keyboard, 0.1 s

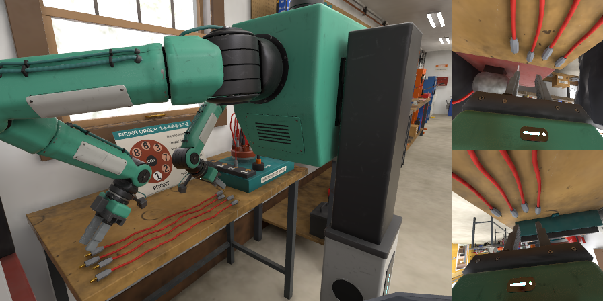R -39 380 905, 49 69 53, -74 1 67, 34. L -360 381 550, -48 73 -50, 73 1 -68, 34. Base. Camera 446, -1 26 97, 100 3 0

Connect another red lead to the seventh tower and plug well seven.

R> f1 L> f1
